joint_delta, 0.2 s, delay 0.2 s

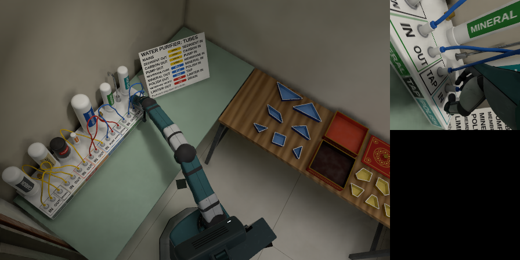R joints 2 53 56 25 -42, 842 -45 64, 24 -41 -88, 87 49 1, 15, tips 17 25 106, 17 69 107, 6 43 74. Torso joints 480. Base. Camera -12 351 1580, 32 -33 -89, -56 -82 11

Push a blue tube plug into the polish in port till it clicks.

R500508489507502501t500499500i500500500m500501504 B500500500
